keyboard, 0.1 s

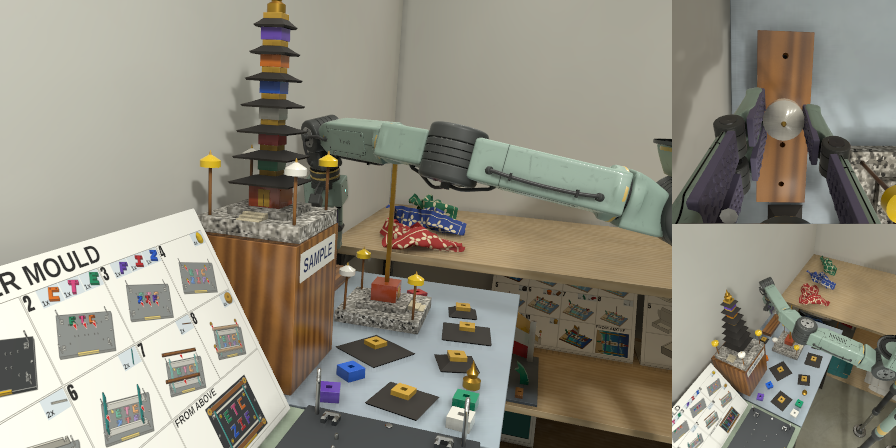R 1 321 1332, 10 96 25, 96 -2 -29, 28. Base. Camera 427, 1 21 98, 100 -5 0

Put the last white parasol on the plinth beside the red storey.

> r2 x6
